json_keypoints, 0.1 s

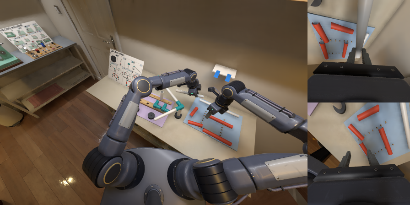R 398 -312 211, -1 0 -100, 59 -81 -1, 50. L 579 -257 187, 13 -51 -85, 94 -20 26, 19. Base. Camera 46 6 775, 58 7 -81, 11 -99 0
{"right": {"points": [399.4, -311.9, 331.3, 377.4, -283.2, 211.6, 418.5, -340.1, 211.0]}, "left": {"points": [563.1, -196.5, 289.5, 597.5, -261.2, 192.4, 560.3, -253.4, 182.1]}, "base": [0.0, 0.0, 0.000]}

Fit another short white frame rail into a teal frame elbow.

{"right": {"points": [414.8, -279.1, 332.4, 398.1, -246.7, 212.3, 430.6, -312.3, 212.4]}, "left": {"points": [570.5, -156.9, 320.6, 601.5, -216.9, 220.9, 582.3, -214.7, 215.6]}, "base": [0.0, 0.0, 0.001]}
